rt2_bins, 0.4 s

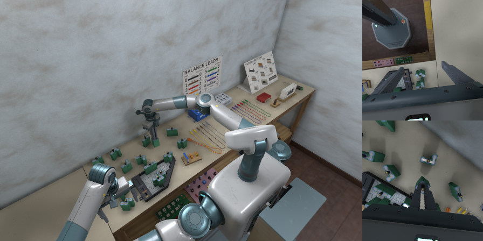R 731 37 134, 0 0 -100, 42 -91 0, 11. L 343 421 256, 0 0 -100, 0 100 0, 128. Base. Camera -139 413 1093, 61 -43 -66, -60 -80 -5

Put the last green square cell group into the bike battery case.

0 72 160 155 128 129 136 255 128 128 128 128 128 128 0 128 128 128
